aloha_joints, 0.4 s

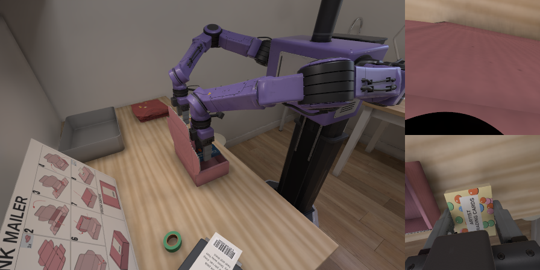R joints 116 51 51 103 -55 -81 63, 511 -261 109, 2 0 -100, 7 -100 0, 63. L joints 104 10 63 81 -48 -82 93, 515 -1 93, 0 1 -100, 9 -100 -1, 57. Torso joints 741. Base. Camera 707 511 550, -29 -77 -57, -92 38 -5
[1.812, 0.177, 1.105, 1.422, -0.846, -1.433, 1.628, 0.61, 2.031, 0.891, 0.887, 1.792, -0.964, -1.414, 1.100, 0.67, 0.741, 0.000, 0.000, 0.000]

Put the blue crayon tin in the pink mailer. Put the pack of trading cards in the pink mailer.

[1.710, 0.154, 1.066, 1.371, -0.943, -1.345, 1.592, 0.50, 2.033, 0.891, 0.888, 1.792, -0.962, -1.417, 1.101, 0.56, 0.741, 0.000, 0.000, 0.000]
